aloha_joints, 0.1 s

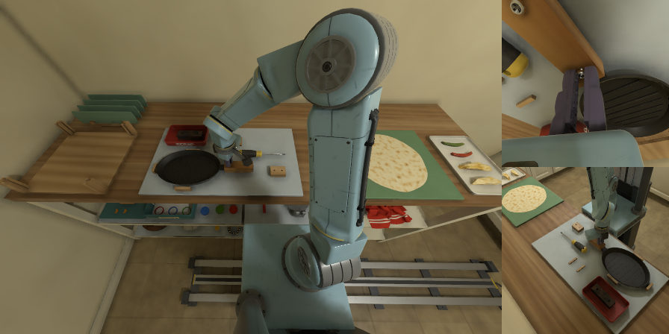R joints -13 24 35 120 -33 48 -18, 374 273 72, 0 1 -100, -92 40 0, 8. Torso joints 475. Camera 11 185 590, 55 0 -83, 1 -100 0
[-0.229, 0.427, 0.608, 2.093, -0.579, 0.836, -0.308, 0.11, 0.475]

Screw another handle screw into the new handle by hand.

[-0.329, 0.407, 0.482, 2.091, -0.498, 0.813, 0.107, 0.00, 0.475]
